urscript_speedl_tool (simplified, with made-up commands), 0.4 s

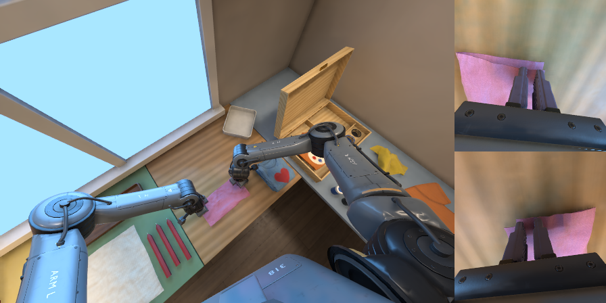R 55 825 179, 0 100 0, 61 0 -79, 15. L -132 824 50, 0 100 0, -61 0 79, 13. Base. Head -25 67. Camera 845, 0 92 40, 100 0 0

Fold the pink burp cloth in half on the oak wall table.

right: speedl(in_tool([0.001, -0.001, 0.005, 0.00, 0.00, 0.00]), a=5)
right: rq_move(213)
left: speedl(in_tool([0.000, 0.000, 0.001, 0.00, 0.00, 0.00]), a=5)
left: rq_move(219)
set_base([0.000, 0.000, 0.000])
set_head([0.00, 0.00])
